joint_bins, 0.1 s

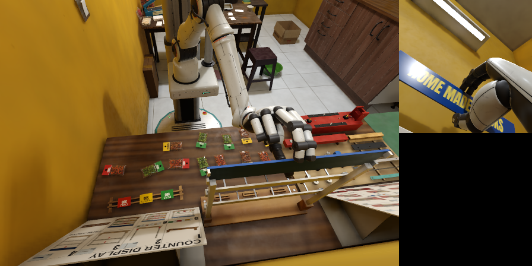R joints -18 36 98 47 -101 18, 851 187 392, 100 -3 0, 0 0 100, 55, tips 21 23 177, 34 99 178, 9 99 178, -14 61 79, -31 60 72. Torso joints 473. Base. Camera 1013 -53 743, -60 9 -79, 14 99 1

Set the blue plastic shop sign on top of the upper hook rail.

128 130 128 129 126 129 76 128 128 128 128 128 128 128 128 128 128 128 128 128 128 128 128 128 128 128
